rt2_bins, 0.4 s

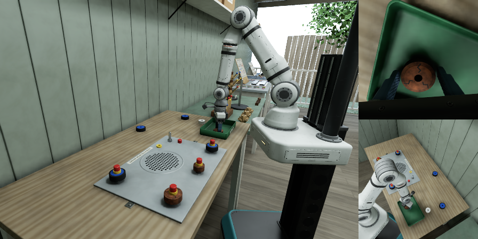R 327 -159 13, 0 0 -100, 0 -100 0, 67. Base. Camera 525 928 448, 3 -95 -32, -100 -3 2

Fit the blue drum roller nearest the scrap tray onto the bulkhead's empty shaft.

0 145 105 155 128 128 128 93 128 128 128
